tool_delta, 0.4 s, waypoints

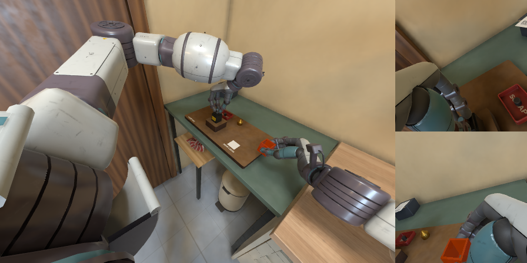R 277 379 340, -48 57 66, 81 0 59, 34, tips 22 29 153, 29 83 154, 6 83 155. L 105 354 576, -4 100 4, 65 6 -76, 4, tips 22 -45 153, 34 -68 155, 9 -71 154. Base. Camera 473, 0 66 75, 100 0 0

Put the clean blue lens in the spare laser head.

R500500500500500500485t502529492i500480494m500489496 L499499503500500500496t501489497i499505498m500505498 B500500500
